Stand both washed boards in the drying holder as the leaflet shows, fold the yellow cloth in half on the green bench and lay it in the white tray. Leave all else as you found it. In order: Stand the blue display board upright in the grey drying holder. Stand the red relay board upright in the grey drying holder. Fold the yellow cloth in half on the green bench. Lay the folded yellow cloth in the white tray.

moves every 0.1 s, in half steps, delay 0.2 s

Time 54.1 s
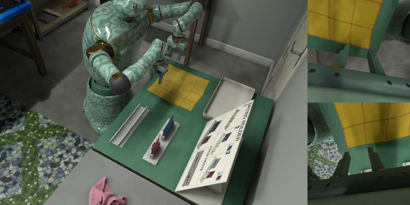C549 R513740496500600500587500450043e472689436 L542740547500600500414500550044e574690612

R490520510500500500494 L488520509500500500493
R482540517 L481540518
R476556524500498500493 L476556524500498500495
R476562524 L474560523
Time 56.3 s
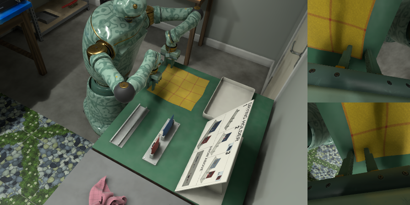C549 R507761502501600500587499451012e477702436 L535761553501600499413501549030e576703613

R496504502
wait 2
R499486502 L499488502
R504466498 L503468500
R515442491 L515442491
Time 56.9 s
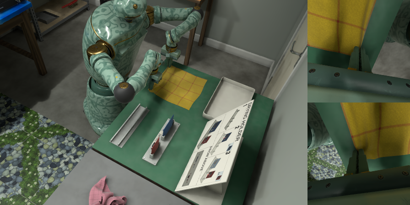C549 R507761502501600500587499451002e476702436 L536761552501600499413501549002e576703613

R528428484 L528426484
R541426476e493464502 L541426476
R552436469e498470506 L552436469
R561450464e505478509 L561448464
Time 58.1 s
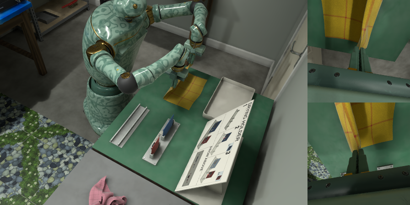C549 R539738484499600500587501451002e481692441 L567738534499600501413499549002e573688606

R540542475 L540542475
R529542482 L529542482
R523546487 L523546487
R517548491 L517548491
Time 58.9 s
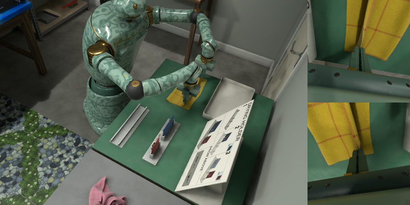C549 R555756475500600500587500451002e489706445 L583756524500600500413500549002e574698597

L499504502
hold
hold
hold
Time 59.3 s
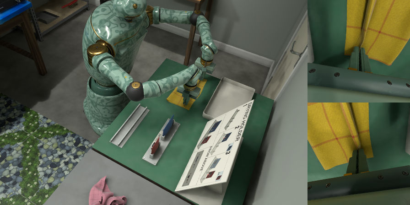C549 R555759475500600500587500451002e489708445 L583759524500600500413500549002e574700596

R498506496499500502524 L498500499500500500524
hold
R498504499
hold
R499496502 L500496500
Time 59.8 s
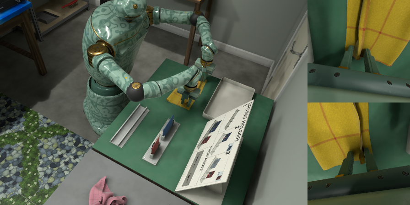C549 R555760474499600500587501451026e489709445 L583760524500600500413500549026e574701596

R508498496 L508498496
R517498491 L517498491
R527494485 L527494485
R529486482 L532486482
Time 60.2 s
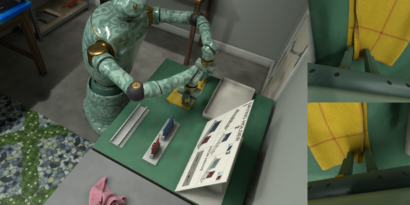C549 R557759473499600500587500451026e490709445 L584759523500600500413500549026e574701596

R519464489 L520466488
R499446502500500497503 L500448500498500499503
R463446525 L463446522
R431462540 L431460540
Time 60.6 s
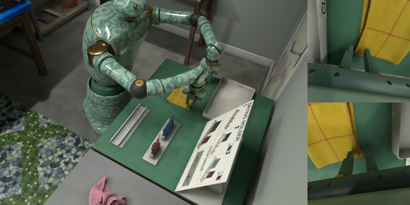C549 R561755471499600500587501451027e493707448 L589755520500600500413500549028e573699591

R411472550 L412472551
R408474553500500503503 L410476554502500501503
R422480546 L423480547
R443488534 L443486534
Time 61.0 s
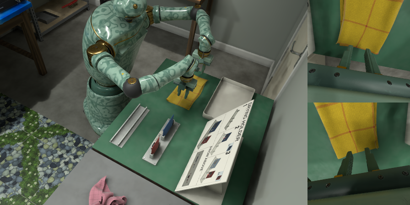C549 R547747479501600499587499451032e486701443 L575747529501600499413501549032e574694600

R468494518 L468492518
hold
hold
hold
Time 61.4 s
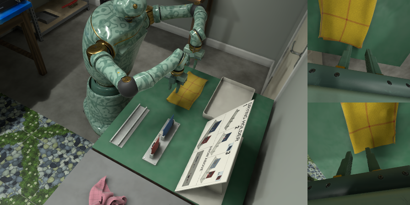C549 R537744485500600500587500451032e481696440 L566744535500600500413501549032e574693607

hold
hold
R498498503
hold
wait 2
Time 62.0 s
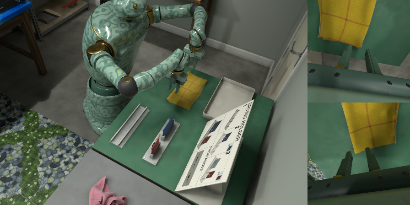C549 R537745485500600500587500451032e481696440 L566745535500600500413500549032e574693607

R497510500 L497510500
R494524501500502500496 L494524498500502500496
R491542498501504498500 L492542497500504500500
R488554499500506497500e491544488 L491552495500506500500e504522495
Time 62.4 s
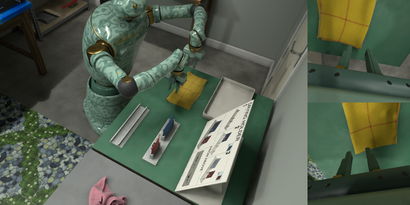C549 R537746485499600500587500451032e481697440 L565746535500600500413500549032e574693607

R488552499 L492548497
R493540499500502500500 L496540499498502499500
R497528500500502500500 L497530500
R497522500 L499522502
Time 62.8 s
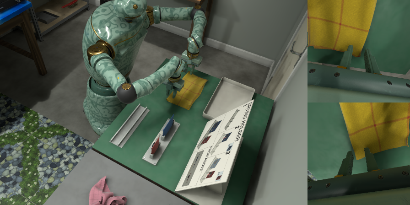C549 R535756485501600500586500448028e479704438 L564756534500600500415500552028e575698605

R500516500 L500516500
R499510502 L500508500
L500504500
R500504500 L500504500
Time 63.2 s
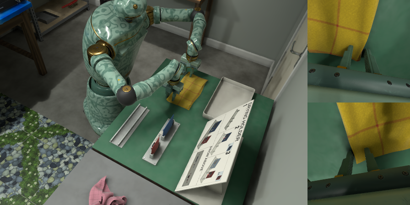C549 R535760485501600500585499447028e479708438 L564761534500600500415501552028e575701605

hold
R500504500502500501472 L500502500502500501472
hold
hold
hold
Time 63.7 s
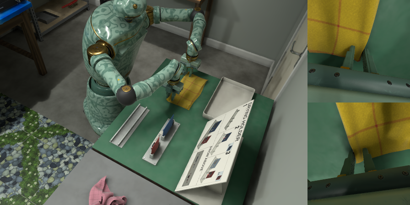C549 R535760484501600500585499447009e479708438 L564761534500600500415500552006e575701605

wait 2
R500496500 L503494500
R504484498 L507484498
R512464494 L512462494
R517444491 L517442491
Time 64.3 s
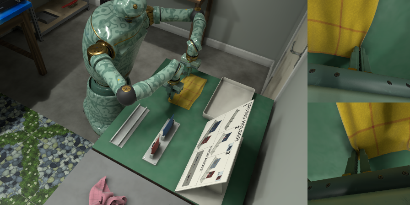C549 R535760484500600500585500447007e479708438 L564760533500600500415500552002e575701605

R527430485 L527430485
R536424480 L536426480
R545420474 L545420474
R550418471498500499500 L552418472498500499500
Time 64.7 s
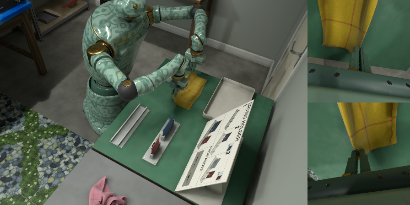C549 R540748482500600500585500447007e481701439 L569748531500600500415500552002e574695604

R553422470498498496500 L555422472498500496500
R558428471496498492500 L556430473496500492500
R559440473489498484500 L558442474492498484500
R562452475484498478500 L561454477487498477500
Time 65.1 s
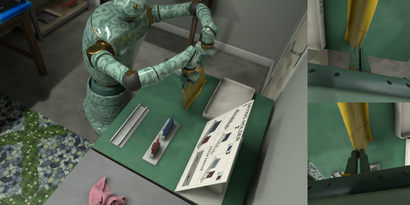C549 R551732476501600500585499448007e485691444 L580731525501600499415501552002e571685598

R564462476482498471500 L562462479484496472500
R565466475482498468500 L562466479482496468500
R564470476483496469500 L559470480482496468500
R559472480484496472500 L553472483484496472500
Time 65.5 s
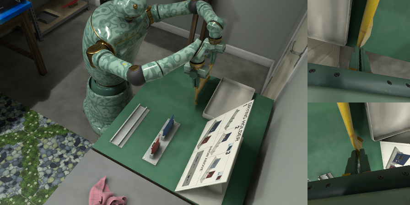C549 R564722470517598490585480450007e490688449 L593722520517598490415519549002e569680595

R542478485486498479500 L540478488488498480500
R526484490491498485500 L526486492491500485500
R512492494495500491500 L511492496
R504498498498500496500
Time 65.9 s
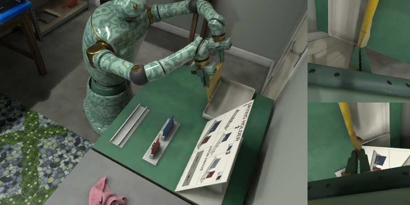C549 R575717467533592481581462455007e493689452 L603717516533592481419538545002e569680596

hold
hold
hold
hold
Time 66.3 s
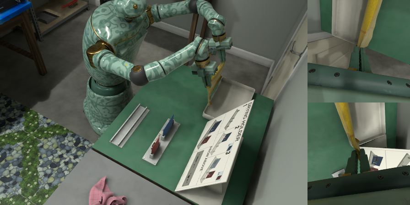C549 R576716466536591480580459456007e493690452 L604716516535591480420540545002e570680597

hold
hold
hold
hold
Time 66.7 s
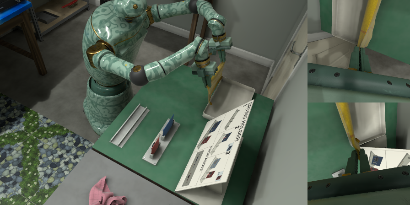C549 R576716466536591480580459456007e493690451 L604717516535591480420540545002e570680597

hold
hold
R511500493498500496500 L512500494498498496500
R527500485496500492500 L528500486495498491500
R555502472491500485500 L555502472492498484500
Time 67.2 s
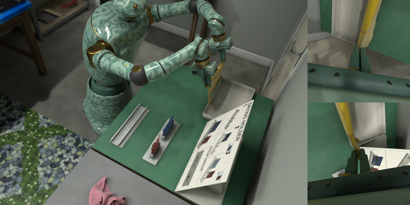C549 R576716466536591480580459456007e493690451 L604717516535591480420540545002e570680597

R577504459488500480500 L578502462489498479500
R591506451484498475500 L591504454487498475500
R592508450484498472500 L597506454485498471500
R585518452483500469500 L589516457485498468500
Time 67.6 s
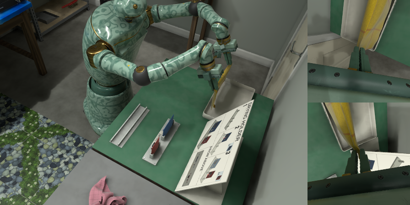C549 R587717461544587476576450458007e497693455 L614717510544587476424550541002e570683592

R576530458483500469500 L578530462485498468500
R560542465484500472500 L562542469486500472500
R542550475487500477500 L544550479489500479500
R520550488 L522550492
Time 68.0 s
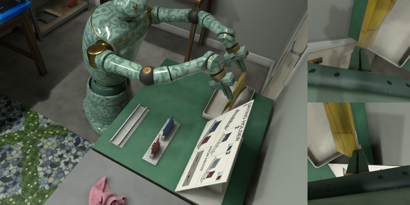C549 R605721451559574468565433465002e503699461 L633721501560573468435568535002e570691584

R501548498498500499500 L502550501
R481548508504500508500 L483548512504500508500
R468550515508500516500 L470550520508500516500
R460550519511500521500 L462550523511500521500
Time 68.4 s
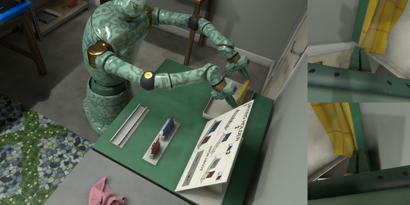C549 R611732448566567465559425468002e503706461 L638732498566566465442575531002e571700583

R457550522513500523500 L459550524513498523500
R456550524513500523500 L458550525514498524500
R454550523513500525500 L456550524513500525500
R457546522512500524500e497506498 L458548525512500524500
